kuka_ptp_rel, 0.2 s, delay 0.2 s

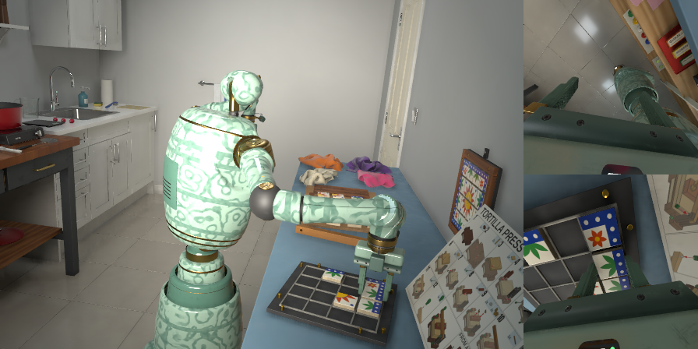R joints 120 117 -100 79 -138 116 -117, 198 -728 35, 0 1 -100, 65 -76 0, 49. L joints 119 86 -81 138 160 -134 105, 320 339 166, 0 0 -100, 0 -100 0, 110. Torso joints 248. Base. Camera -489 -1419 569, 44 86 -26, 90 -44 7

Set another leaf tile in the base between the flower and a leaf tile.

R: PTP_REL {A1 0.00, A2 0.04, A3 -0.02, A4 -0.01, A5 0.02, A6 -0.05, A7 -0.01}
R: GRIP(39.1)
